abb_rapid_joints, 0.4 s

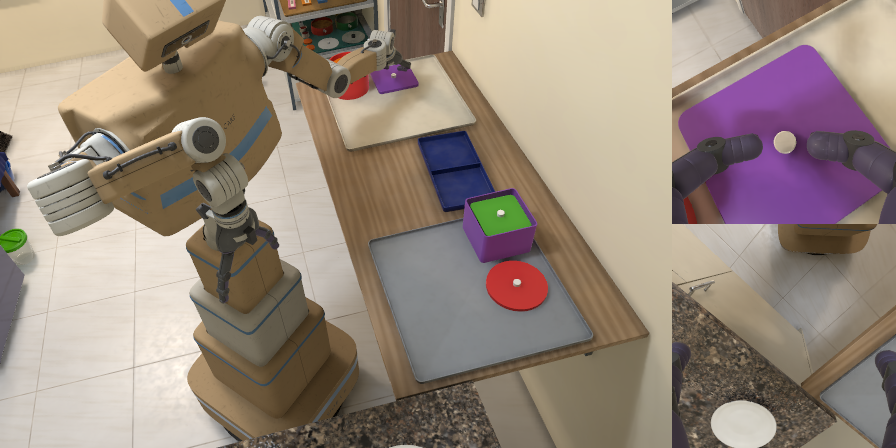R joints 127 27 -103 109 -84 32 79, 352 -208 1242, 0 0 -100, 0 100 0, 126, tips 0 -74 146, 0 74 147. L joints 3 35 81 55 23 -54 93, 2 873 947, -18 57 -80, 95 31 0, 27, tips 0 23 130, 0 -21 131. Torso joints 668. Base. Camera 935 -612 2095, -44 51 -74, 81 58 -9
T_ROB_R: MoveAbsJ [127.2,27.5,-103.2,108.9,-83.9,32.3,79.4], vmax, fine, tool0;
T_ROB_R: g_MoveTo 126.1;
T_ROB_R: Set_thumb [0.0,-74.4,146.1];
T_ROB_R: Set_index [0.0,73.6,146.7];
T_ROB_L: MoveAbsJ [3.4,35.3,80.9,55.3,23.1,-54.4,93.0], vmax, fine, tool0;
T_ROB_L: g_MoveTo 27.4;
T_ROB_L: Set_thumb [0.0,22.7,130.3];
T_ROB_L: Set_index [0.0,-21.3,131.2];
Set_torso [668.2];
Set_base [0.0,0.0,0.0];

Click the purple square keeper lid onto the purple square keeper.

T_ROB_L: MoveAbsJ [3.6,35.4,81.2,54.0,22.6,-53.2,93.3], vmax, fine, tool0;
T_ROB_L: g_MoveTo 27.3;
T_ROB_L: Set_thumb [0.0,21.7,130.3];
T_ROB_L: Set_index [0.0,-21.4,131.2];
